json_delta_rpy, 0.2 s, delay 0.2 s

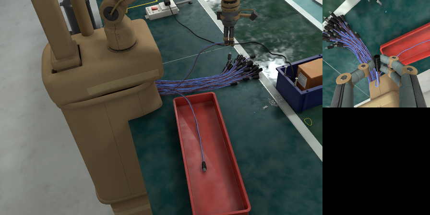R 425 -156 278, 0 -5 -100, -54 -84 4, 6, tips 0 -8 120, 10 12 122, -10 11 122. Camera 16 -1102 970, 9 72 -69, 96 -25 -13

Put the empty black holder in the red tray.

{"arm": {"position": {"x": -25.6, "y": -34.5, "z": -2.1}, "rotation": {"roll": 0.3, "pitch": -0.3, "yaw": -8.1}, "grip": 0.00}}
